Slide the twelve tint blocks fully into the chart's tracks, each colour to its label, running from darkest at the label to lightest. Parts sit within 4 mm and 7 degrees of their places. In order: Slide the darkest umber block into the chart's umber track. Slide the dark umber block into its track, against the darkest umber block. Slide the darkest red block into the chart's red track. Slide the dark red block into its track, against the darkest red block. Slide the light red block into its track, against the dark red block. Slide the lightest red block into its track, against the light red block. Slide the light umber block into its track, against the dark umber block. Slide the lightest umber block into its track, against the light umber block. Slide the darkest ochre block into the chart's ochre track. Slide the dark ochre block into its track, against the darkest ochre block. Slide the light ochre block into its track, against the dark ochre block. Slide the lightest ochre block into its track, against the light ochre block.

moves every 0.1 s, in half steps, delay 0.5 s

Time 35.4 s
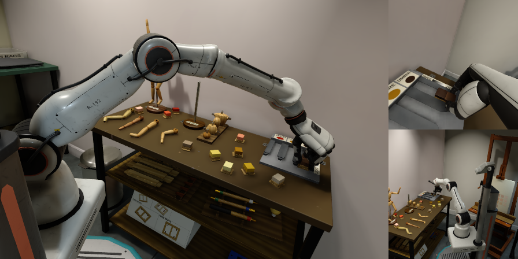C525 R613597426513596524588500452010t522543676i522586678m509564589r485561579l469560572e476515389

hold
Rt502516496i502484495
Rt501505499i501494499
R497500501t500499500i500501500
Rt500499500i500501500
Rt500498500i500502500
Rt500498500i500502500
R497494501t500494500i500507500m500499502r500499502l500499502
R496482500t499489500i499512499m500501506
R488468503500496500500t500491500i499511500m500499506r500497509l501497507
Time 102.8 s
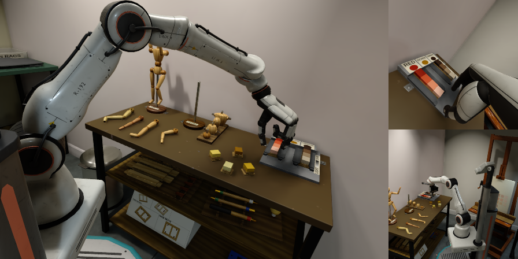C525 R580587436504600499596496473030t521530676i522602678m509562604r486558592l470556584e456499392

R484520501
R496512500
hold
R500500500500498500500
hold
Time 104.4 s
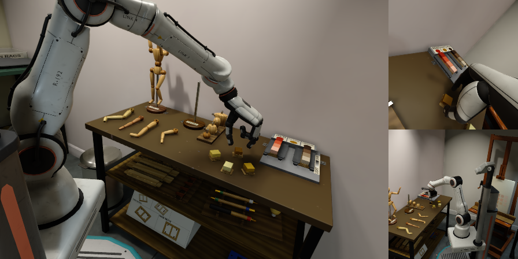C525 R553593440500600500599500489029t521531676i522601678m509562606r486557593l470555585e440489386

Rt500504500i501493500
Rt500504500i501493500
Rt500504500i501493500
Rt500506499i500493498m500500499l500500499
Rt501514496i502486495m500499495r500500496l500501497
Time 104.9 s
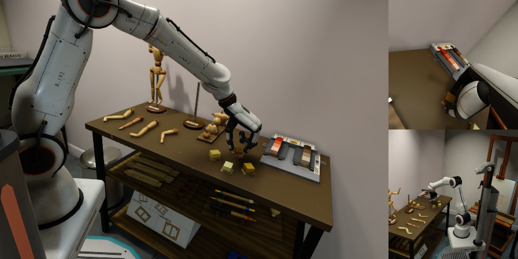C525 R553599440500600500599500490018t521538677i522592678m509562606r486557593l470555585e441490387

R498498499t502523493i503479491l501500496
R498496499t502523493i504479492m500500495r500500496l501501496
R498490499t502524493i504478492m500500495r500500496l501501496
R498482499r500501496
R505468498500502500500m500500496r500501496l501501497
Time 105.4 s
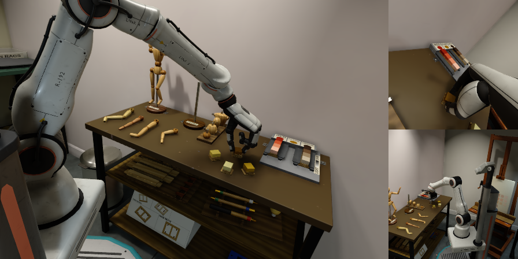C525 R553599440500600500599500490012t521540677i522586679m509562606r486557593l470555585e441490387

R521452493500506500500m500500496r500501496l500501497
R545446484500512500500
R569464476500518500500m500500496r500501496l500501497
R587484471500524500500m500500496l500501497
R593496469500526500500
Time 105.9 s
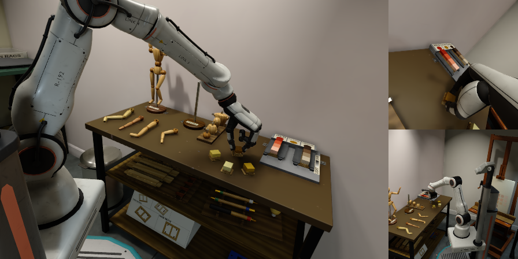C525 R553597440500600500599500490010t521542676i523585678m509562598r486558587l470557579e441490387

R593498469498526499500m500501497r499502498l500501498
R593500467499524497500
R590506470499524497500
R579518474499522497500
R560530482499516497500
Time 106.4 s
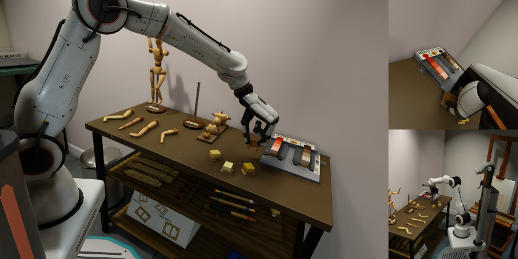C525 R567588435500600500597501476010t521542676i523585678m510562592r486559582l469558574e448493389

R532530489499508497500
R508520497
R500506500
R498502499
hold
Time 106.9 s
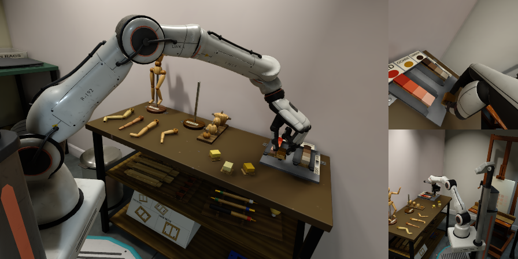C525 R592590427499600500589501455010t521542676i523585678m510563589r486561580l469560572e467508394

hold
hold
R500504500500504500500
R504510502500506500500t503523493m500501500r500501499
R508512511500506500500
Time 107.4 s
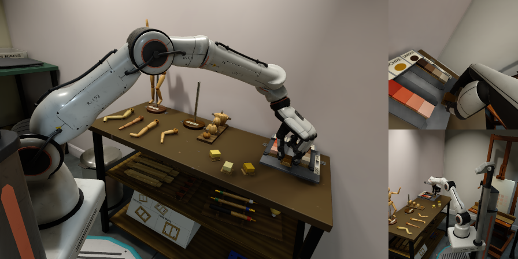C525 R596595425500600500588500452010t521542676i523585678m510563589r486561580l469560572e471512395

R515506520501506498500
R515504529
R514502531500500500500
R515502529
R514502527
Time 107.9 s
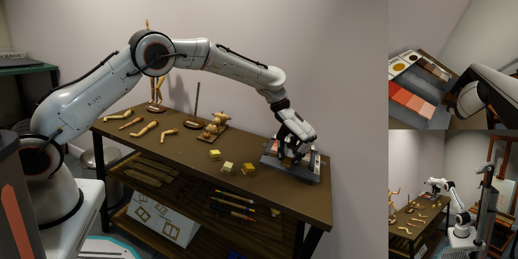C525 R597596426500600500586500449011t521542676i523585678m510564589r486561579l469560572e472513396

R510502520
R506502512
R500502504
R499502502
hold
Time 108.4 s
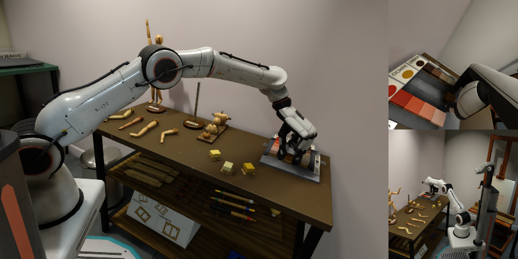C525 R601597433500600500585500448011t522542676i523585678m510564589r486561579l469560572e477522400

hold
Rt503517496i502483495
R498500499t501506499i501494499
Rt500499500i500501500
R496500498t500499500
Rt500498499i500502499
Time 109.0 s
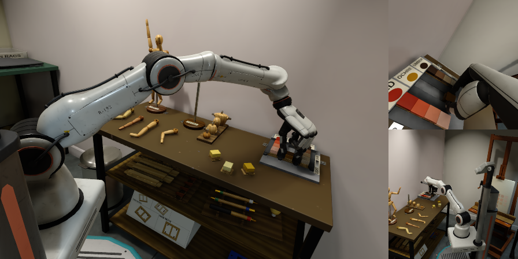C525 R603597436500600500585500448011t522542676i523585678m510564589r486561579l469560572e479526402

R498496499t500498500i500502500
R498484499t500495500i499507500m500499502r500499502l500499502
R495468497t500490500i499513500m499501505
R481448489500492500500t500491500i499513500m499500507r500497508l501497507
R463436480500482500500t500495500m500496508r500498505l501498504
R446436469500474500500m500498509r500496506l501498508
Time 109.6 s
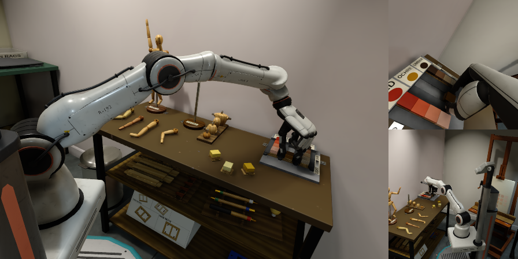C525 R603597436500600500585500448014t521540677i523587678m510564589r486561579l469560572e479526402

R434450466500470500500r500499507
R427466463500468500500t500501500m500502505l501499506
R423476461500468500500m500500503r500501505
R423490461500466500500
R422502460499464502500m500499502
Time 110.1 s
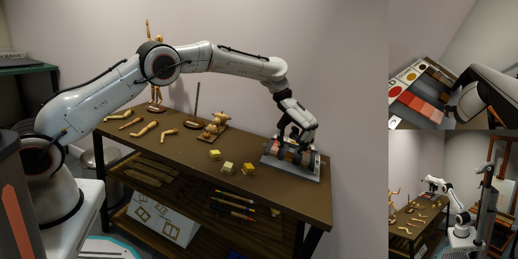C525 R599587434500600500588500453031t521530676i522602678m509563597r486558586l469557578e474517399

R420516459501466503500
R423528461501466503500
R428540461501468503500
R438548468500472500500
R456546476500480500500
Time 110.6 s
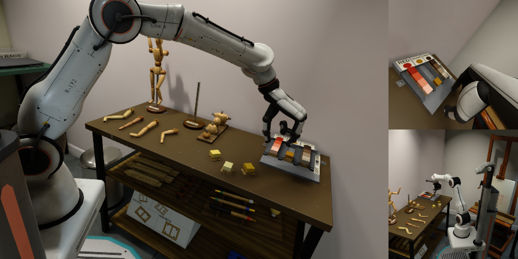C525 R580579424501600500598499483030t521531676i522603678m509562605r486557594l470555585e452494385

R479534488501492503500
R493520497
R497510501
hold
R499500502500498500500
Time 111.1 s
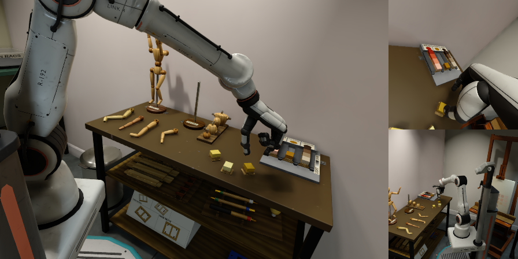C525 R560588415501600500599499514030t521531676i522603678m509561606r486557594l470555585e435486375

R500498500
R498498499
hold
hold
R498506499i500498500
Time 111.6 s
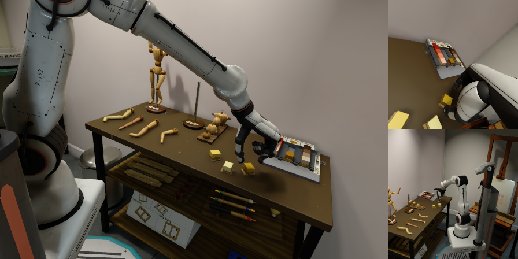C525 R557593413500600500598500518030t521531676i522603678m509561606r486557594l470555585e435486375

R496516498t500504500i500494500
R496522498
R498524499t500504500i500494500
R498518499t500504500i500494499
R498510499i500494499
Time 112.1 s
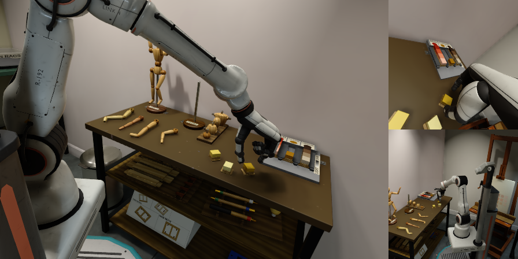C525 R557593413500600500598500519030t521531676i522603678m509561606r486557594l470555585e435486375

R498502499t500504500i500495500
Rt500504500
Rt500504500i500497500
Rt500504500i500495500
Rt500504500i500495500
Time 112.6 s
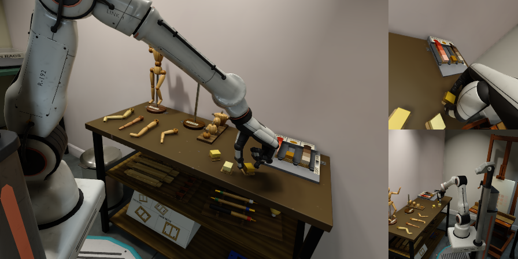C525 R557599413500600500598500519020t522536676i522594678m509561606r486557594l470555585e437486375

Rt500504500i500495500
Rt500504499i500496499m500501499
R498494499t501512497i502488496m500500496r500501496l500501497
R498486499t501520494i503480493m500499495r500500496l501501496
R502474501t502522493i504479492m500500495r500500496
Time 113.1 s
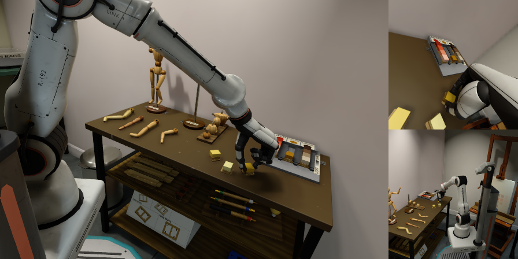C525 R557599413500600500598500519012t522541677i522589678m509561606r486557594l470555585e437486375

R513454506499506502500t502523493i504478492m500500495r500500496l501501496
R528440511499514502500m500500495r500500496
R548454516500524500500m500500496r500501496l501501497
R558480522500532500500m500500496r500501496l500501497
R565496522500534500500m500500496r500501496l500501497
R568498524498534499500m500500496r499501496l500501497
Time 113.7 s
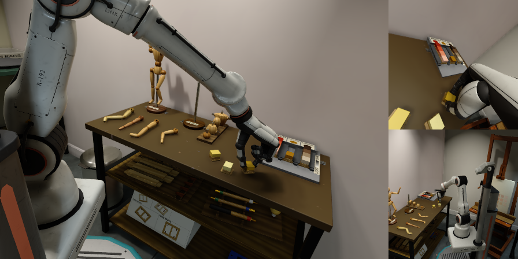C525 R557597413500600500598500519009t522543676i522586678m509561601r486557590l470556581e436486375

R567500523498534499500m500501496r499501497l500501497
R566500525498536499500
R564500524499534497500m500502498r500502498l500501498
R565504522499534497500
R559516520499530497500
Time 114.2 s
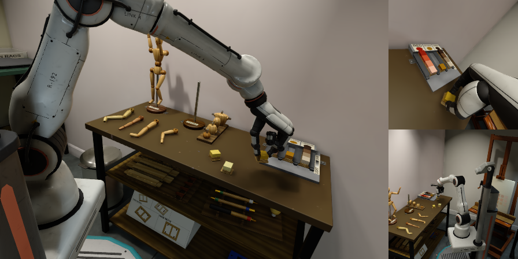C525 R570587417499600501600501495009t522543676i523586678m509562594r486558584l470558576e445490380

R551530518498526499500
R529530509498516499500
R511524505
R502512501
R498506499501500498500
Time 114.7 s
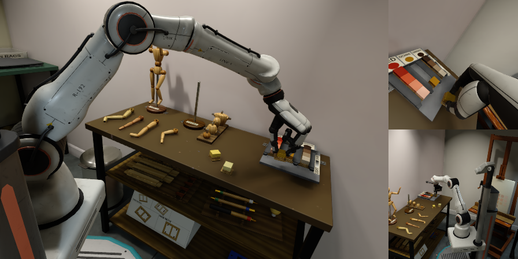C525 R589588423499600500593501463010t522543676i523586678m510564590r486560580l469560572e463503390

hold
hold
hold
hold
R500504500
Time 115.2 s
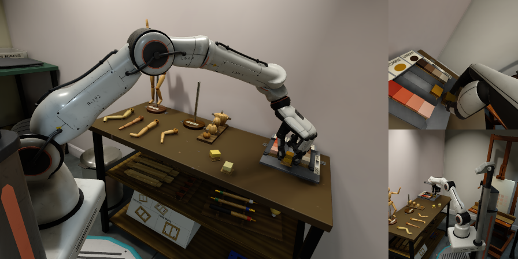C525 R596595425499600499587500451010t522543676i523586678m510564590r486560580l469560572e472513395

R504508502500502500500t503523493i502479493m500500499r499501499
R510510511500504500500
R514506522
R513504528500502500500
R512502530
R515502529
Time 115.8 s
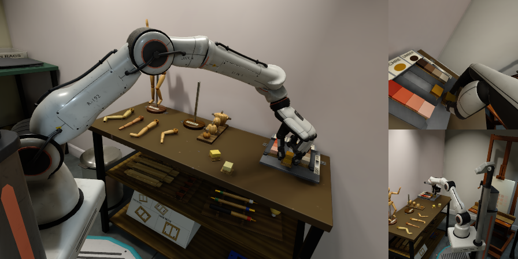C525 R596595425500600500587500451010t522543676i523586678m510564590r486560580l469560572e472513395

R515502525
R509502518
R504502511
R502502505
hold
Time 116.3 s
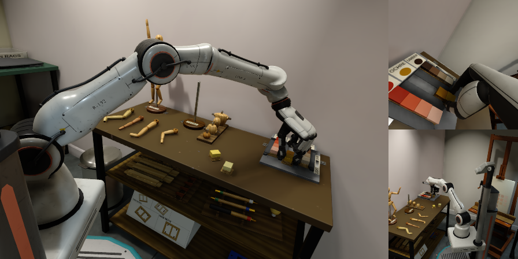C525 R600596431500600500586500449010t522543676i522586678m510564589r485561579l469560572e476520399

hold
hold
Rt502516496i502485495
R499500497t501505499i501496499
Rt500499500i500501500
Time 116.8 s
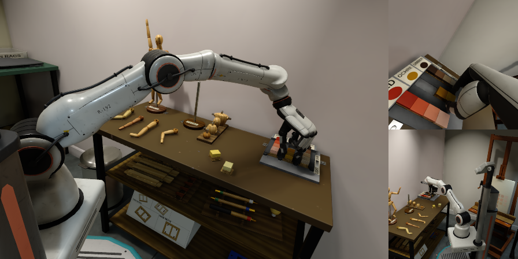C525 R602596435500600500586500449010t522543676i522586678m510564589r485561579l469560572e479525402

Rt500499500i500501500
R498500499t500499500i500502500
R498496499t500498500i499502500
R498482499t500494500i499508500m500500503r500499502l500499502
R494470499t500488500i499513500m500498507r500498506l501497504
R469458496500508500500t500491500m500496508r500498505l501497508
R442456492500518500500t500495500m499500507r500498509l501499504
R418468491500524500500m499500509l500500502
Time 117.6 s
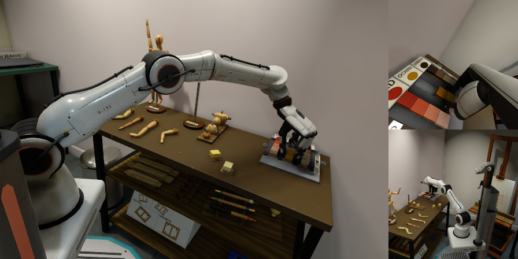C525 R603597435500600500586500449014t521541677i522589678m510564589r485561579l469560572e479525402

R402488491499528502500m499501508r500499507l500500502
R393498491499530502500m500499505r500500503l500500504
R393498491499530502500m500500503r500500503l501500502
R391500492498530504500l501500502
R394500493498530504500m500501501l501500502
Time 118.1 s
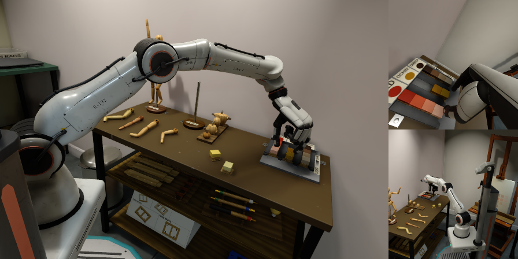C525 R595588435501600500581500442030t521530677i521602678m509562598r486558588l469557579e474518401

R393500493498530504500
R395500492498528504500l500499502
R393500493497530505500
R392502494497530505500l501499501
R401508494498528504500
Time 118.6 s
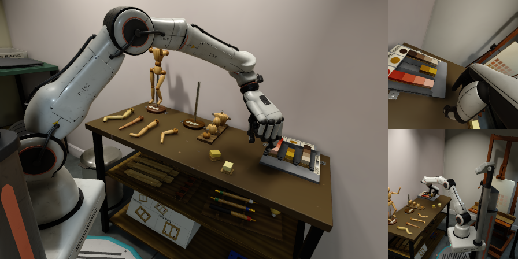C525 R567588433502600501563500422030t521530677i521603678m509561605r486557593l469557582e458503399

R414518494498524504500
R446522496500514504500
R475524497500506504500
R492514498
R496506500499502502500
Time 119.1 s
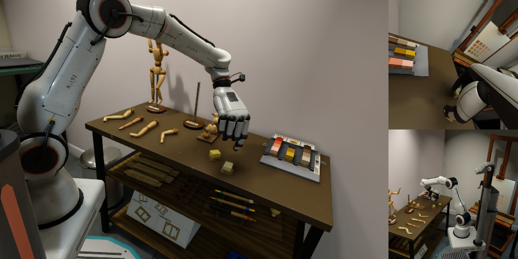C525 R539588432502600500539500408031t521530677i521603678m509562605r486557594l470556584e445494396

hold
hold
hold
R499506497500498500500t500505500i500494500
R499516497
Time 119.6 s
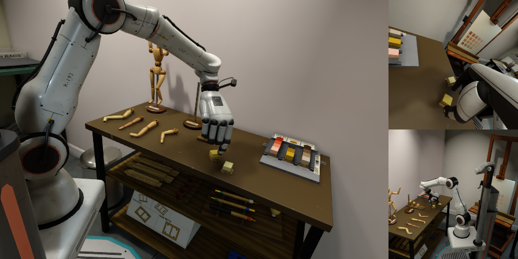C525 R529593431500600500531500405031t521530677i521603678m509562605r486557594l470556585e442493396

R498522499500498500500t500505500i500494500
R498524499t500504500i500494500
R498518499t500504500i500494500
R498508499t500504500i500494500
Rt500505500i500493500
Rt500505500i501493500
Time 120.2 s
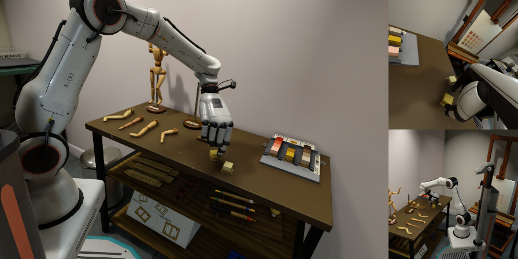C525 R529595431500600500531500405024t521534677i521598678m509562605r486557594l470556585e442493396

R500500500t500505500i501493500
Rt500501499i500497499
Rt500508498i501490497m500500498r500500498l500500499
R498498499t501517495i502483494m500499495r500500496l500500496
R498496499t502524493i504478492r500500496l501500496
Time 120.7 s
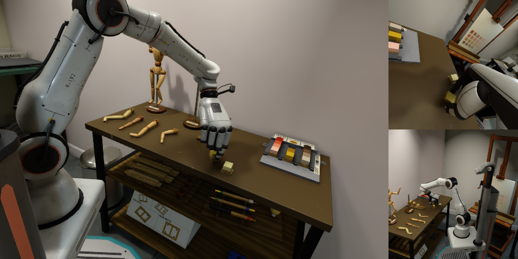C525 R529599431500600500532500405014t522540677i522589679m509562605r486557594l470556585e443494397

R498492499m500500495r500500496l501501496
R498484499i504478492m500500495r500500496l501501496
R503474499500498500500r500501496
R519456498500492500500m500500496r500501496l500501497
R539446497500486500500t503523493m500500496r500501496l500501497
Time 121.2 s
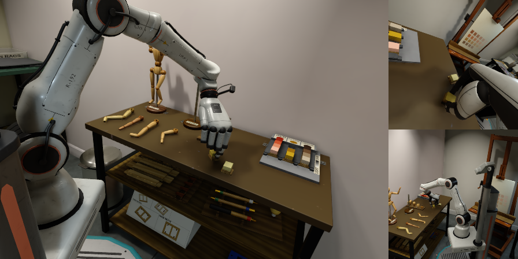C525 R529599431500600500532500405010t521542676i522585678m509562602r486557591l470556582e443494397

R565458494500480500500
R587480491500474500500m500500496r500501496l500501497
R600494491500468500500
R602496491501468498500m500501497r499501497l500501498
R597498493502468496500
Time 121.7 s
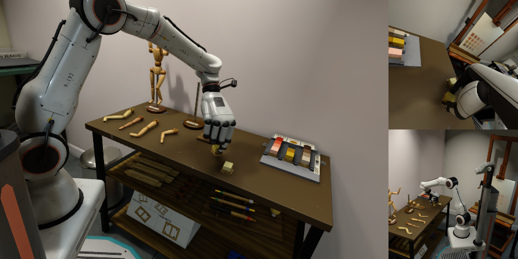C525 R532592431500600500535500406010t521542676i523585678m509562596r486558585l470557577e442493396

R599498492502468496500m500502498r499502499l500501499
R599498492502468496500
R599500492503468495500
R599500492503468495500
R597502492502468496500
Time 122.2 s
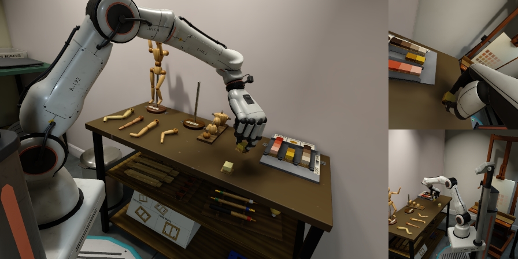C525 R556588429498600499558501419010t521543676i523585678m509563590r486559580l469559573e450497396

R588514493502472496500
R571526495503478495500
R544530497503486495500
R518524500
R502514501
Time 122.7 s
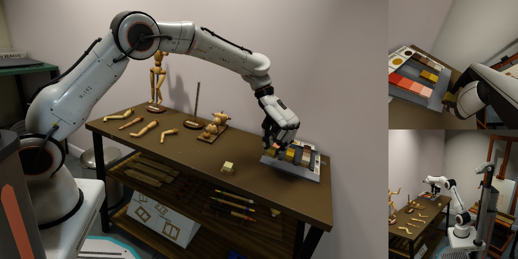C525 R583588426498600499580501440011t521543676i523585678m509564589r485560580l469560572e463504396

hold
hold
Rt504523493r500501499
hold
hold
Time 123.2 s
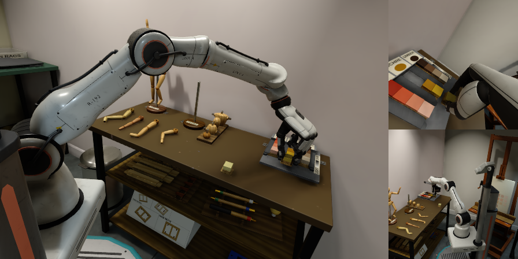C525 R596594425499600500588501452011t521543676i523585678m509564589r485560580l469560572e472513395

R502504501
R504510502
R509512509
R513508520500502500500
R516504528
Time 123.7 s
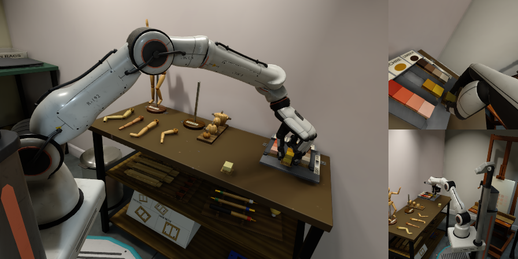C525 R596595425500600500587500451011t522543676i523585678m509564589r486561579l469560572e471512395

R514502531
R514502531
R514502527
R508502520
R505502513
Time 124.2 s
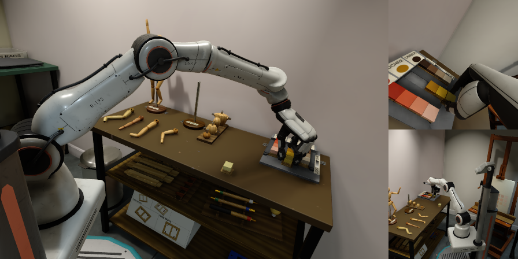C525 R599597428500600500587500451011t522543676i523585678m509564589r486561579l469560572e474516397

hold
hold
hold
Rt502512497i501489497
R498500499t500501500i500499500
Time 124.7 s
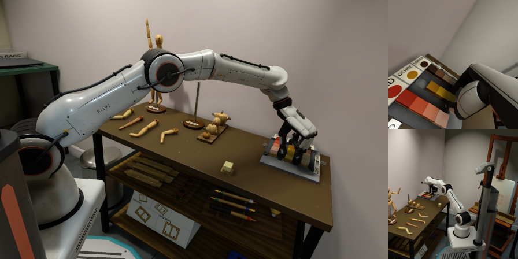C525 R602597435500600500587500451011t522543676i523585678m509564589r486561579l469560572e478524401

Rt500499500i500501500
R498500499t500499500i500501500
Rt500498500i500502500
R498494499t500498500i500502500
R498482499t500491500i499512499m500497504r500498505l501497503
R493466497t500489500i499514499m500499505l500498504
R466456488501498498500t500492500i499512500m500498511r500498510l501497508
R438454477500496500500t500498500m499499510r500499507l501499505
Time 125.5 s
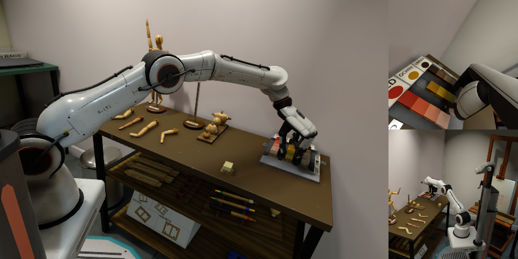C525 R603597436500600500587500451014t522540677i523587678m509564589r486561579l469560572e479525402

R420468468500496500500m499500509r500500505
R413488465500496500500m500500503r500500503l501500502
R405498463499496502500m500500503r500500503l500500502
R397498461499494502500m500500503l500500502
R395498460499494502500r500499502l500500503
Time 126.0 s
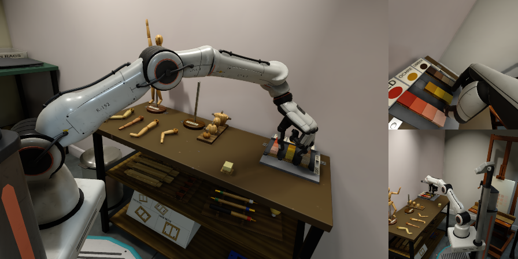C525 R600592435500600500587500451030t522530677i522601678m509562595r486559585l469557577e476520400

R394500458499496502500m500501501
R396500458498496504500r500499501
R397500459498494504500l501499501
R401504461498494504500
R406512464498496504500
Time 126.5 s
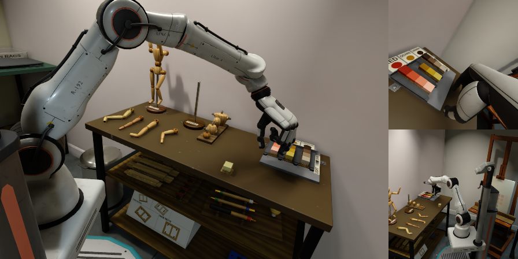C525 R576588426501600500590499456030t522531677i522603678m509561604r486558592l469556582e454497390

R436520476
R466526488499498502500
R489520495
R496508498
hold
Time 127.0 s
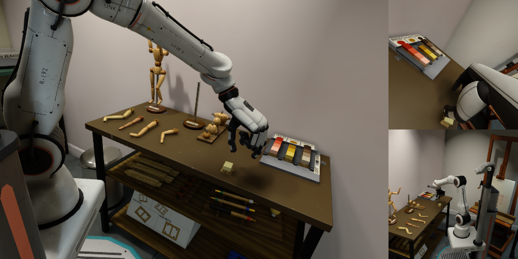C525 R548588415501600500592499460030t522531677i522603678m509562605r486557594l470555585e430485378

hold
hold
R500508500t500501500i500498500
R500516500501498503500t500505500i500494500
R498522499
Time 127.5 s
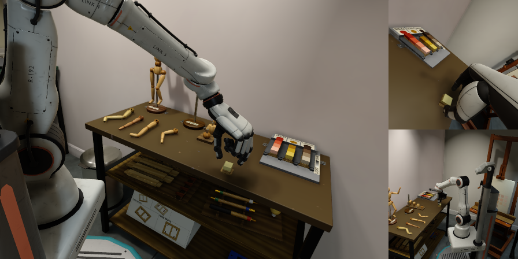C525 R538593412501600500592499462030t522531677i522603678m509562605r486557594l470555585e424483375

R498522499t499505500i499494500
R498520499t499504500i499494500
R500510500t500504500i500494500
Rt500504500i500493500
Rt500504500i501493500
